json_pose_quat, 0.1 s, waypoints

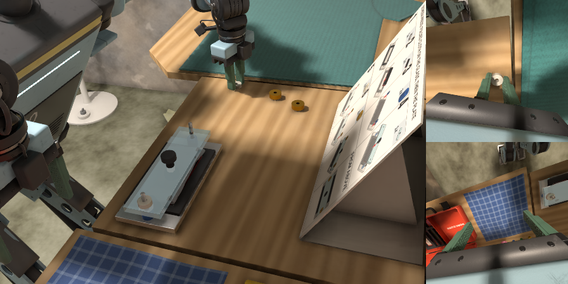R 359 -261 192, 0 0 -100, 0 100 0, 110. L 345 419 14, 1 0 -100, 26 97 0, 24. Camera 799 -549 635, -39 70 -60, 90 42 -9
{"right": {"position": [0.359, -0.261, 0.192], "rotation": [0.000, 0.000, 1.000, 0.000], "gripper": 0.110}, "left": {"position": [0.345, 0.419, 0.014], "rotation": [0.003, 0.131, 0.991, 0.000], "gripper": 0.024}}

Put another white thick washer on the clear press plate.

{"left": {"position": [0.345, 0.419, 0.013], "gripper": 0.019}}
